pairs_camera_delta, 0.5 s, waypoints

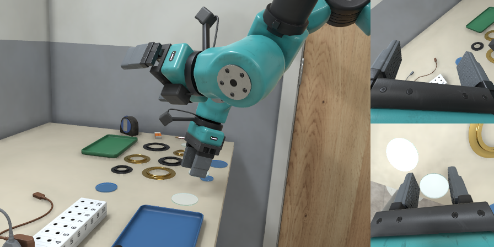R 21 104 789, -30 95 12, -34 -23 91, 49. L -61 -83 582, -78 -6 62, 53 46 71, 94. Camera 333, 6 -97 -23

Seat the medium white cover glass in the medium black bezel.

R: position x=-19 y=-34 z=+54 rotation rx=-1.2 ry=+17.9 rz=+3.1 grip=-3 | L: position x=+0 y=+1 z=+0
